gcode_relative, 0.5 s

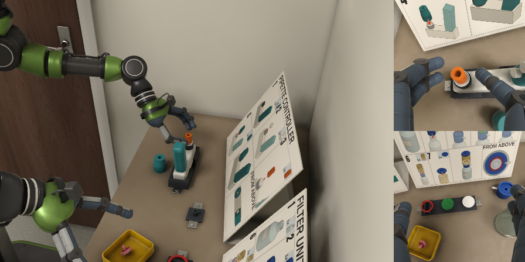R 557 -221 245, 76 0 -65, 0 -100 0, 126, tips 0 -75 146, 12 74 147, -12 74 147. L 553 299 102, 74 16 -66, -4 -96 -28, 42, tips 0 30 146, 12 -28 147, -12 -29 147. Base. Camera 809 -611 828, -19 77 -60, 97 25 1

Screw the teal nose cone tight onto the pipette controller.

T2 G91 G1 X-24.3 Y-21.2 Z9.4 A-5.2 B14.0 C4.9 S54.0
T2 M100 (middle) 0.0 0.2 1.1
